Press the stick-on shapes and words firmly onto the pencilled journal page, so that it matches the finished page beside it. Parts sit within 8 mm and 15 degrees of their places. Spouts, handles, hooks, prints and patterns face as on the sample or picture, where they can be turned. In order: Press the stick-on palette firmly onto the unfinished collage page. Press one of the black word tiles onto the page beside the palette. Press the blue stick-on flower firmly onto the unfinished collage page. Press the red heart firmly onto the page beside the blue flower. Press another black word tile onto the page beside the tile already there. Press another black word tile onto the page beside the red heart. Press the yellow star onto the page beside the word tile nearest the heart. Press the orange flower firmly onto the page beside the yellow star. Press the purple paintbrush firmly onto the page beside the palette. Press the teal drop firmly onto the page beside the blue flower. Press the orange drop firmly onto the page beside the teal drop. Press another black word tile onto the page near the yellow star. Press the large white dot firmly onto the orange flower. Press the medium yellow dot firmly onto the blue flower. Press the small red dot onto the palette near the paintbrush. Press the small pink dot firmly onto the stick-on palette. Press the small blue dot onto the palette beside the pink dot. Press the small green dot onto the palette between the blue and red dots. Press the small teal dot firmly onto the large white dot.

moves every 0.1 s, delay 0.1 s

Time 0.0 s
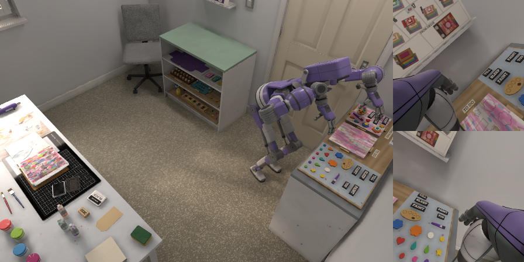C546 R684781535500600500553500415096t515488623i521606624m504606625r487607622e605767542 L768790573500600500447500585096t515512623i521394624m504394625r487393622e798770649

hold
R500498500 L500498500
R500492501e506501495 L500492501e501503493
R499484501e510498492 L499483501e500502489
R500478500e510492493 L500478500e499496489
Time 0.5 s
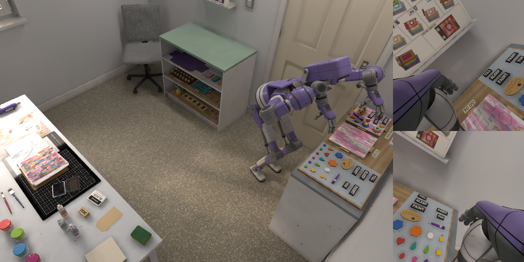C546 R683777536500600500553500415096t515488623i521606624m504606625r487607622e607767541 L767786573500600500447500585096t515512623i521394624m504394625r487393622e799770647

R500473500e511487495 L500474500e498491490
R500474500499500500500e510487496 L500474500e497490491
R500481500e506489498 L500481500e498490493
R500483500e505488498 L500482500e498490495
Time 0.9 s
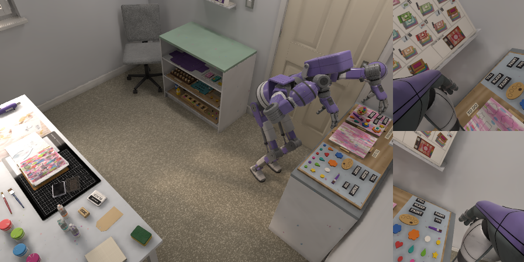C546 R683766536500600499553499415096t515488623i521606624m504606625r487607622e611761539 L767776573500600500447500585096t515512623i521394624m504394625r487393622e798766643

R500480500e505485499 L500480500499500499500e498488495
R500478500e504484499 L500478499e497486496
R500479500e504483500 L500479500500500500500e497486495
R501480500e505485499 L500480500e497488495
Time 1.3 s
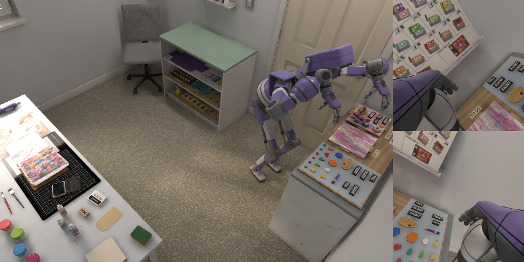C546 R683758536500600499553499415096t515488623i521606624m504606625r487607622e613755539 L767767573500600499447501585096t515512623i521394624m504394625r487393622e797761641

R500480500e505485499 L500481500e497489494
R500483499e502485500 L500483499e497489495
R501490499501500500500e501490500 L500490499501500500500e497494495
R501497499e502498499 L500497499e498502495
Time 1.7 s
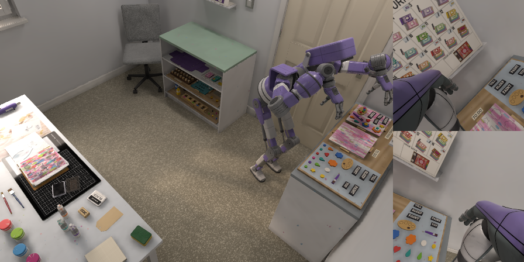C546 R684751535500600500553500415096t515488623i521606624m504606625r487607622e614749539 L767760573500600500447500585096t515512623i521394624m504394625r487393622e795757639

Le499505496
L501501500
hold
hold
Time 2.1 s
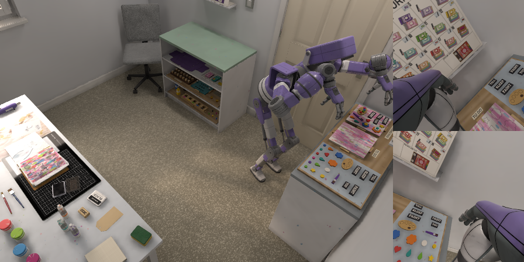C546 R684751535500600500553500415096t515488623i521606624m504606625r487607622e615750538 L768761573500600500447500585096t515512623i521394624m504394625r487393622e795758638

hold
Ri499500500m500490500r500497501
Ri497500500m500466493r500476499
Ri495500500m501446471r501442481
Ri495500500m502452457r502441455
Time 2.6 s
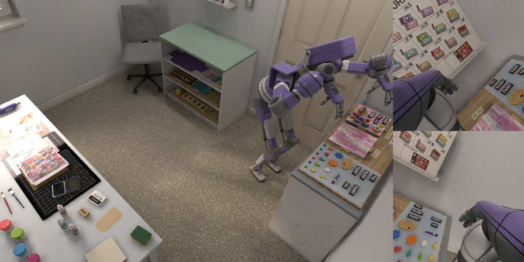C546 R684751535500600500553500415084t515488623i518605624m505569616r487575619e615750538 L768761573500600500447500585096t515512623i521394624m504394625r487393622e795758638

Rm501475463r503464450
hold
Rm501498493r501500486
Rm501499495
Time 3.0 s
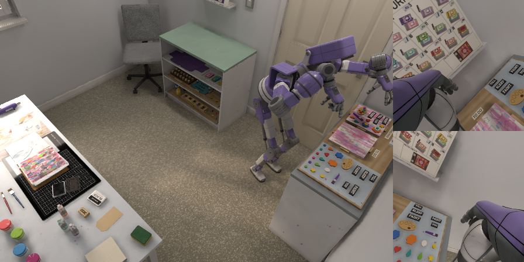C546 R684751535500600500553500415072t515488623i515605624m506544579r490540569e615750538 L768761573500600500447500585096t515512623i521394624m504394625r487393622e795758638

Rm500500496
R500501501501500500500
R502504502503498500500
R504507504505496501500
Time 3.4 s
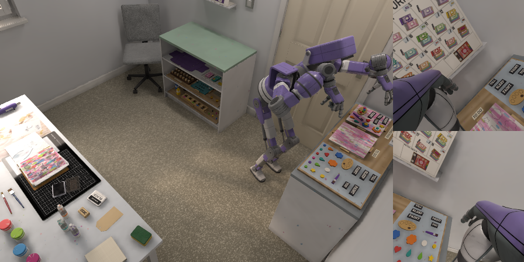C546 R684751536500600501553501415072t515488623i515605624m506544575r490540567e615750538 L768761573500600500447500585096t515512623i521394624m504394625r487393622e795758638

R505510507508495501500e499503500
R507513510511494500500e497504500
R508515513514493499500e497507500
R509517517517491499500e500510499
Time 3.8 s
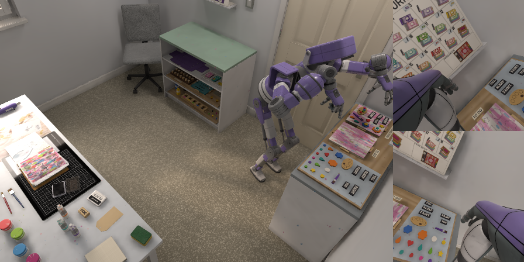C546 R687757540499599517561514422072t515488623i515605624m506544575r490540567e614752538 L768761573500600500447500585096t515512623i521394624m504394625r487393622e795758638

R510519521520490498500e498510500
R512519525524491497500e497512500
R514517530528492496500e497513500
R515513534532494495500e497516500
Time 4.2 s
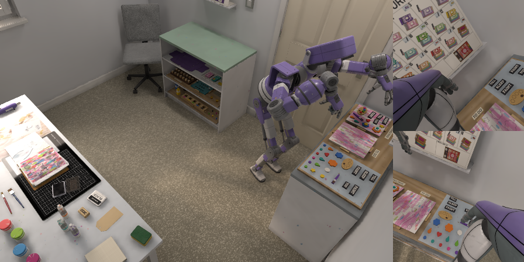C546 R692764552498587549571535439072t515488623i515605624m506544575r490540567e614757538 L768761573500600500447500585096t515512623i521394624m504394625r487393622e795758638

R516510537537497494500e499521500
R518504540543501494500e498524501
R520496540549505495500e495525503
R522489535555509498500e495527504
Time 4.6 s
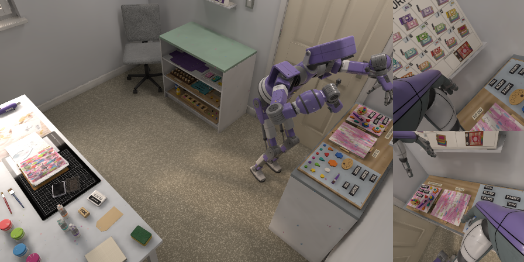C546 R698765568502552585575555464072t515488623i515605624m506544575r490540567e613766538 L768761573500600500447500585096t515512623i521394624m504394625r487393622e795758638

R524484525560513503500e496529505
R527480512567517509500e496531507
R529482495571519515500e493532510
R531492476573519520500e492532512
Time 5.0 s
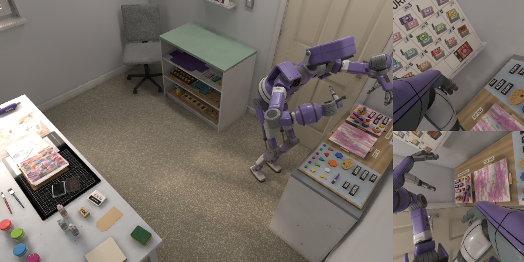C546 R710755577522468592567573510072t515488623i515605624m506544575r490540567e611779541 L768761573500600500447500585096t515512623i521394624m504394625r487393622e795758638

R533509459575519526500e491532514
R533530447576519530500e490530516
R530552443576519533500e490528517
R525569446574518534500e491525516
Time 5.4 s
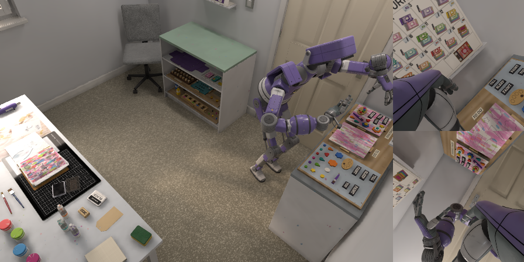C546 R725759556563423512552553567072t515488623i515605624m506544575r490540567e607791547 L768761573500600500447500585096t515512623i521394624m504394625r487393622e795758638

R518577453569518532500
R510574461563518529500
R503567467558518526500
R498556471552520521500e504511505
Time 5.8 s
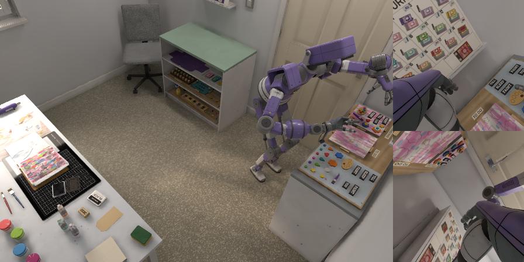C546 R732796532578493437562495578072t515488623i515605624m506544575r490540567e606799552 L768761573500600500447500585096t515512623i521394624m504394625r487393622e795758638

R494545473547522517500e507511504
R490534474543525513500e509510502
R486527476540527510500e509508500 L500500500
R483522478538529507500e510507500
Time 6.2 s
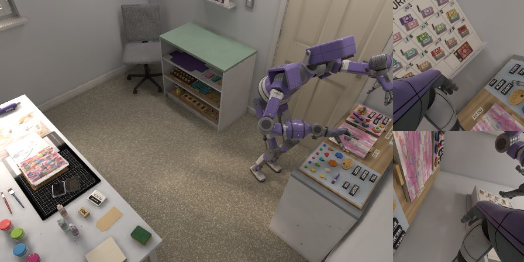C546 R727814521549551430587471539072t515488623i515605624m506544575r490540567e609803553 L768761573500600500447500585096t515512623i521394624m504394625r487393622e795758638

R481517481535530504500e510507500
R479515484533531502500e510507500
R478513488529531501500e510506500
R478511491526531500500e509505500
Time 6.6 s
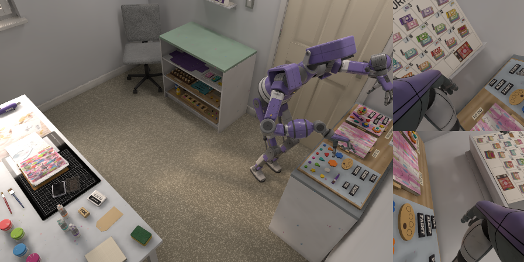C546 R719822515522580445594467490072t515488623i515605624m506544575r490540567e613805553 L768761573500600500447500585096t515512623i521394624m504394625r487393622e795758638

R478509493525531499500e510505500
R478508495522530499500e509505500
R479506498519528499500e508504500
R480505499517527499500e508504500
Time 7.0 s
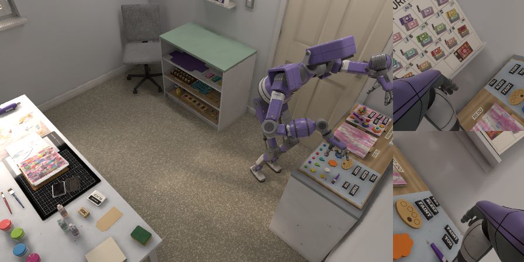C546 R709826514505595471578478441072t515488623i515605624m506544575r490540567e616807553 L768761573500600500447500585096t515512623i521394624m504394625r487393622e795758638

R483503500514524499500e507504500
R484503501512522499500e507503500
R486502502510520499500e505502500
R488501502508517499500
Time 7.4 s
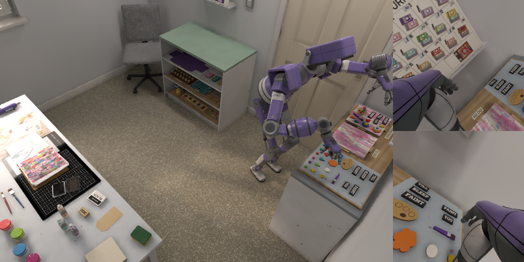C546 R701827514500599490552491415072t515488623i515605624m506544575r490540567e619808553 L768761573500600500447500585096t515512623i521394624m504394625r487393622e795758638

R490500502507514499500
R492501501505511500500
R495501501503508500500
R497500500502504500500
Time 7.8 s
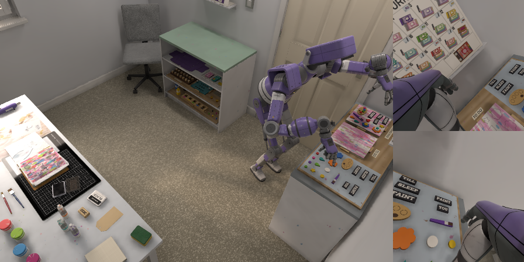C546 R697828516500600499534499406072t515488623i515605624m506544575r490540567e620809554 L768761573500600500447500585096t515512623i521394624m504394625r487393622e795758638

hold
hold
hold
B500499503
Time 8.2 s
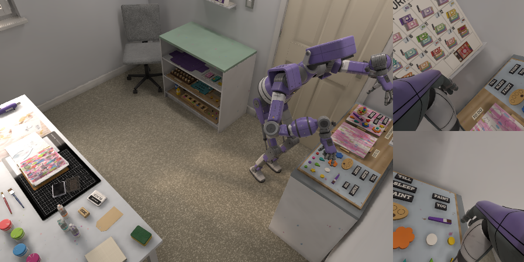C546 R697828516500600500533500406072t515488623i515605624m506544575r490540567e620809554 L768761573500600500447500585096t515512623i521394624m504394625r487393622e795758638

B500495513
B499488528
R499500500 B499481544
B499475557
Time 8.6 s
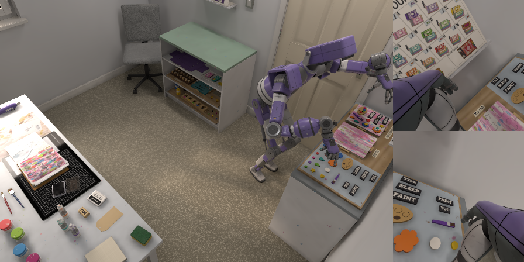C546 R703828516500600500540500408072t515488623i515605624m506544575r490540567e624809548 L770761578500600500441500581096t515512623i521394624m504394625r487393622e792758645

B499472566
B499470570
B499470571
L500500500 B499470570
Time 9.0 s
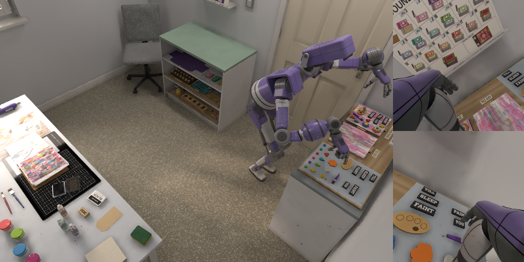C546 R721828519500600500560500420072t515488623i515605624m506544575r490540567e635809534 L772761595500600500424500565096t515512623i521394624m504394625r487393622e780758664

B500474562
B500478554
B499484540
B499490523
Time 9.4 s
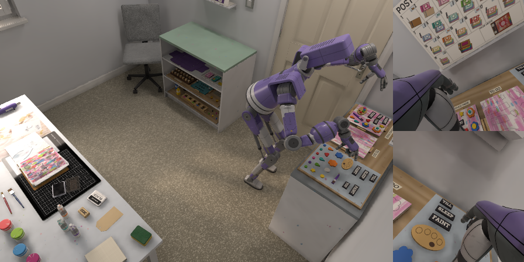C546 R732828523500600500570500429072t515488623i515605624m506544575r490540567e647809525 L772761605500600500416500554096t515512623i521394624m504394625r487393622e769758676

hold
hold
hold
hold
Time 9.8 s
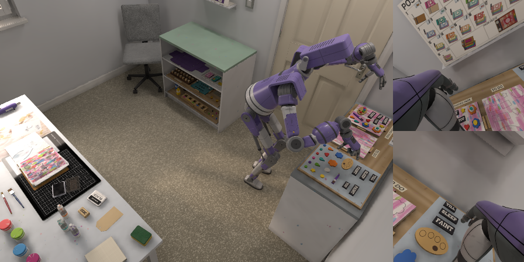C546 R733828524500600500571500429072t515488623i515605624m506544575r490540567e647809524 L772761606500600500415500553096t515512623i521394624m504394625r487393622e768758677

hold
hold
hold
hold
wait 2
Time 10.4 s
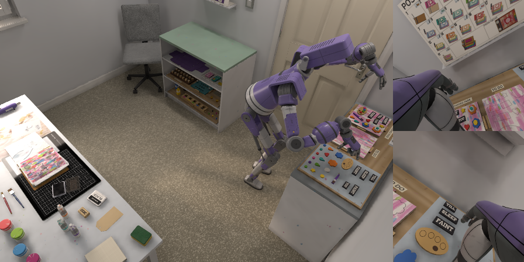C546 R733828524500600500571500429072t515488623i515605624m506544575r490540567e647809524 L772761606500600500415500553096t515512623i521394624m504394625r487393622e768758677

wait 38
R504502500t500504501i500490502
R508505501t500510502i500484502
R514510501t500511501i500484501
R517514501t500513500i500495500
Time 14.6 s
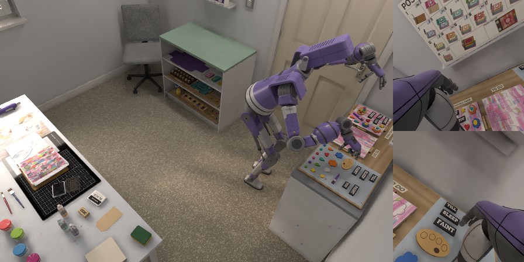C546 R737831524500600500571500429053t515499625i515589626m506544575r490540567e650810525 L772761606500600500415500553096t515512623i521394624m504394625r487393622e768758677

R517521501t500510500i500496500
R515527501t500507501i501490500m500500499r500500499
R510529501t500501500i500499500
R504525500t500508500i500494500
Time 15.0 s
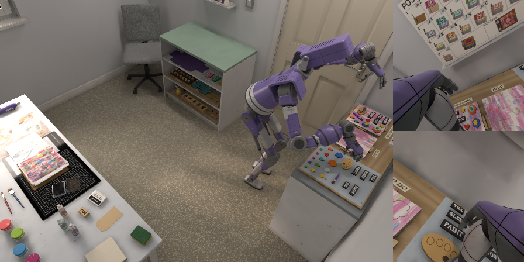C546 R742842524500600500571500429043t515506625i515584626m506544574r491540566e653814529 L772761606500600500415500553096t515512623i521394624m504394625r487393622e768758677

R501519501t500501499i500504500
R500513501m500500501
R500507500
hold
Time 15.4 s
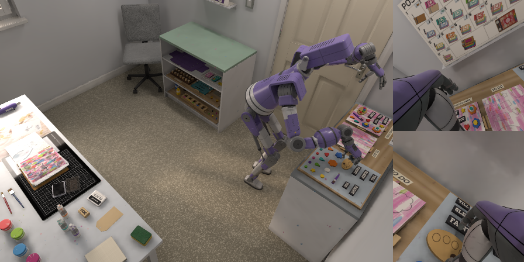C546 R742846524500600500571500430043t515508624i515587626m506544575r491540566e652816531 L772761606500600500415500553096t515512623i521394624m504394625r487393622e768758677

Rt500499500
hold
R500501500
R500506499500499500500
R500512499
R499514500
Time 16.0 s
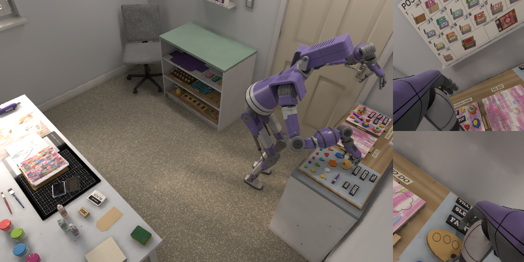C546 R742849524500600500571500430043t515507624i515587626m506544575r491540566e651816531 L772761606500600500415500553096t515512623i521394624m504394625r487393622e768758677

R500512501500499500500
R500509500
R500507500
R500505500
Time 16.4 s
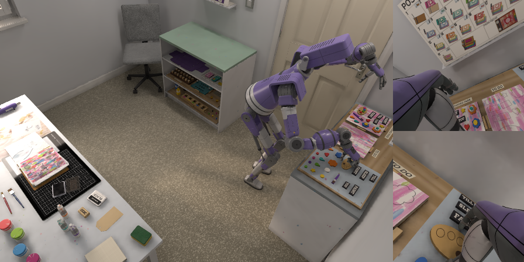C546 R742853524500600500572500431043t515507624i515587626m506544575r491540566e650817532 L772761606500600500415500553096t515512623i521394624m504394625r487393622e768758677

R500504500
hold
hold
R500501500
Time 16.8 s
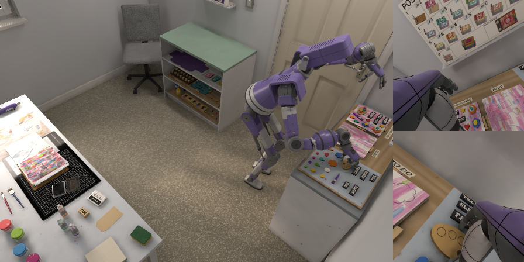C546 R742853524501600500572499431043t515507624i515586626m506544575r491540566e650817532 L772761606500600500415500553096t515512623i521394624m504394625r487393622e768758677

R500500500i500501499
Ri499501499
hold
R500501500
Rt500503500i501495501
Rt500505500i501493501
hold
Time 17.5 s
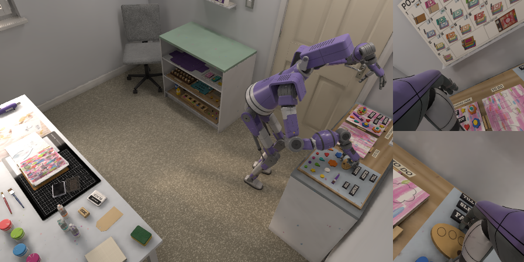C546 R743853524500600500572500431042t515508624i515586625m506544575r491540566e650817532 L772761606500600500415500553096t515512623i521394624m504394625r487393622e768758677

Rt500504500i500495500
R499502500t500499500i500495500
Rt500499500
Ri500495500
Ri500495500
hold
Rt500503500i500498500m500500499
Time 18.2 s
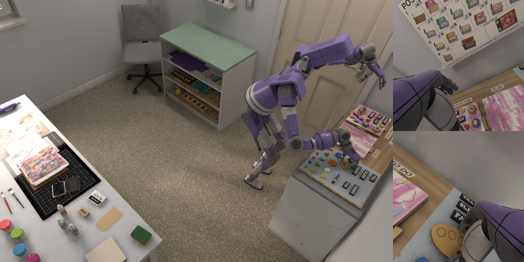C546 R743853524501600500572499431038t515510624i515581626m506544574r491540566e650817532 L772761606500600500415500553096t515512623i521394624m504394625r487393622e768758677

Rt500507500i501494499m500500497r500500498
Rr500500497
Rm500500497
R500501500t500506500i500494500m500500497r500500497
R500499500m500500497r500500497
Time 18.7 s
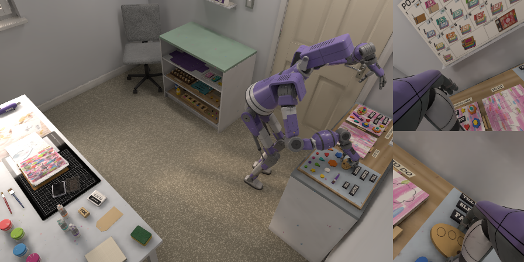C546 R743853524500600500572500431036t515511624i515580625m506544570r491540562e650817532 L772761606500600500415500553096t515512623i521394624m504394625r487393622e768758677

R500492500m500500497e502495496
R500483502m500500497r499501498e504494494
R503473511e511494497
R507469522
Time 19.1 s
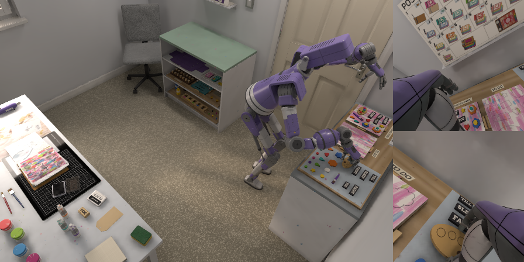C546 R743845527500600500572500431036t515511624i515580625m506544567r490541559e652816531 L772761606500600500415500553096t515512623i521394624m504394625r487393622e768758677

R513473536
R516485547
R518493553
R517498554
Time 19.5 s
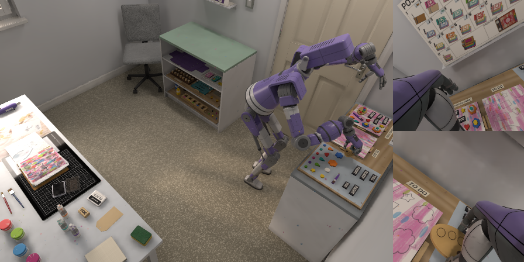C546 R749839544500600500572500431036t515511624i515580625m506544567r490541559e664817537 L772761606500600500415500553096t515512623i521394624m504394625r487393622e768758677

R517500553e532505526
R518500554e532503528
R518500553e531502531
R517500553e529500533
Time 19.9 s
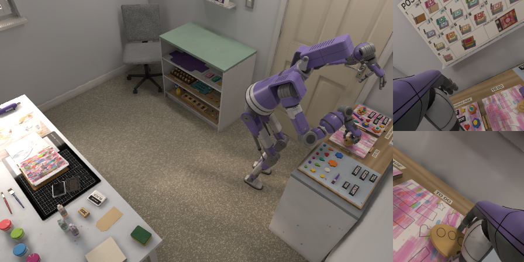C546 R757839569500600500572500431036t515511624i515580625m506544567r490541559e677819549 L772761606500600500415500553096t515512623i521394624m504394625r487393622e768758677

R517501554500500500500e528499536
R517501552e526497536
R516505550e525493530
R514509544e523487519
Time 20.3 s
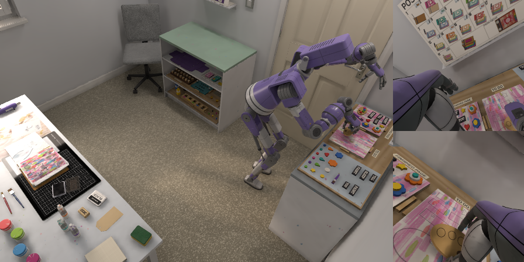C546 R764841591500600500572500430036t515511624i515580625m506544567r490541559e688818564 L772761606500600500415500553096t515512623i521394624m504394625r487393622e768758677

R510513529e516488507
R505514514e508492499
R501510504e502497497
hold
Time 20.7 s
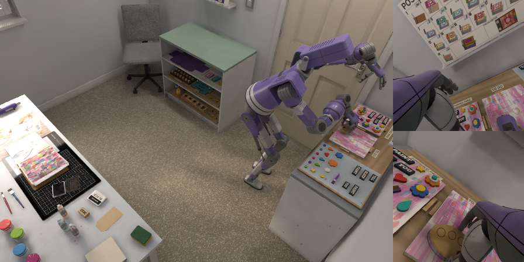C546 R766845597500600500572500430036t515511624i515580625m506544567r490541559e693814565 L772761606500600500415500553096t515512623i521394624m504394625r487393622e768758677

hold
hold
R501505499
R501509499500501500500e501498497
R501509499e502496495
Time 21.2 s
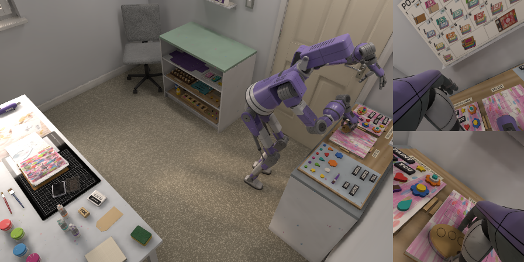C546 R766847596500600500572500430036t515511624i515580625m506544567r490541559e692814564 L772761606500600500415500553096t515512623i521394624m504394625r487393622e768758677

R501506499t501504500i501495500e502496495
R500504500t500501500i500498500e501498497
Rt500499500i500501500
Rt500499500i500502500
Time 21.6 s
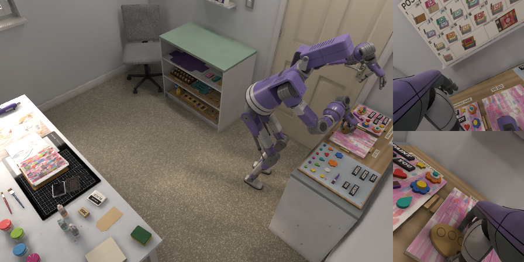C546 R766849596500600500571500430038t515509624i515580625m506544567r490541559e693813563 L772761606500600500415500553096t515512623i521394624m504394625r487393622e768758677

Rt500498500i500502500
Rt500498500i500503500
Rt500497500i500505500
Rt500498500i500505500
Rt500499500i500505500
hold
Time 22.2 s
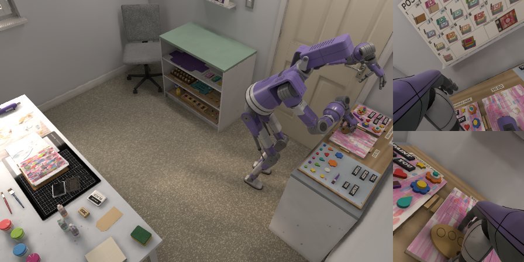C546 R766849596500600500571500430043t515506625i515584625m506544567r490541559e693813563 L772761606500600500415500553096t515512623i521394624m504394625r487393622e768758677

R500499500t500501500i500503500
R500493500e504494496
R501487499m500500501r500500501e508487492
R504490496m500500504r500499503e508486491
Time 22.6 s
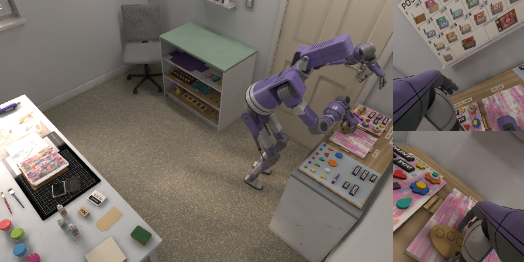C546 R767845596500600500571500430043t515507624i515587625m506544567r490541560e695810562 L772761606500600500415500553096t515512623i521394624m504394625r487393622e768758677

R506496493i500499500m500500506r500499505e506489492
R505503494m500500505r500499505e504493494
R503505498m500500503e502496496
R501507499m500500502e500499499
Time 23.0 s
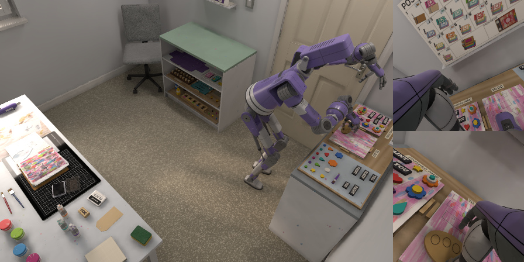C546 R768847594500600500571500430043t515507625i515586625m506544573r490540565e697807559 L772761606500600500415500553096t515512623i521394624m504394625r487393622e768758677

R500507500e499501500
R500505500
R500503500
R500498500
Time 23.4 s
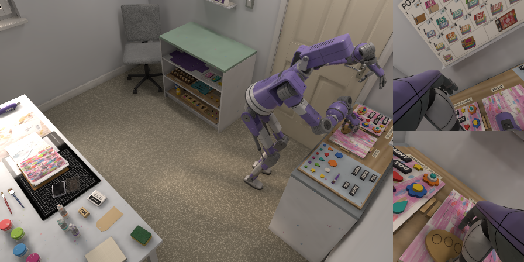C546 R768847594500600500571500430043t515507624i515586625m506544574r490540565e696807559 L772761606500600500415500553096t515512623i521394624m504394625r487393622e768758677

R500491500
R500484500
R500481500
R500487500
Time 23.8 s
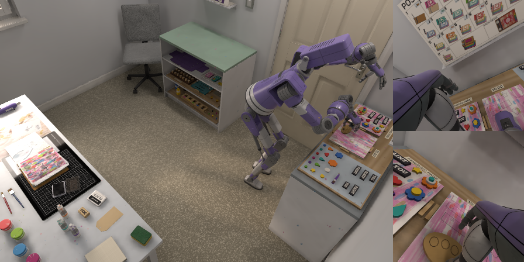C546 R768841594500600500571500430043t515507624i515586625m506544574r490540565e698805558 L772761606500600500415500553096t515512623i521394624m504394625r487393622e768758677

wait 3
Rt500499500i500501500
Rt500495501i500506501
Rt500488500i500513500
Rt500484499i500515498
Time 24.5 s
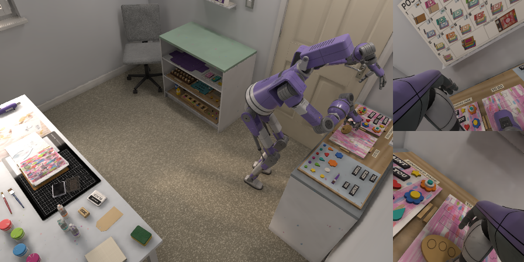C546 R768841594500600500571500430049t515504625i515591626m506544574r490540565e698805558 L772761606500600500415500553096t515512623i521394624m504394625r487393622e768758677

Rt500486498i500512498
hold
hold
hold
